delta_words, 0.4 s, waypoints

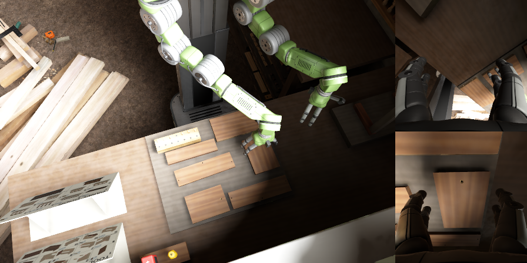R 253 1324 480, 0 100 0, 95 0 31, 126, tips 18 -74 147, 18 74 147, -18 74 147, -18 -74 147. L 463 1190 596, 0 100 0, -43 0 -90, 126, tips 18 74 147, 18 -74 147, -18 -74 147, -18 74 147. Base. Camera 2208, -2 92 38, 100 2 0

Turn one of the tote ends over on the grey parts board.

R right 3 down 35 near 1 tipaway 0t500500500i500500500m500500500r500500500 B500500500
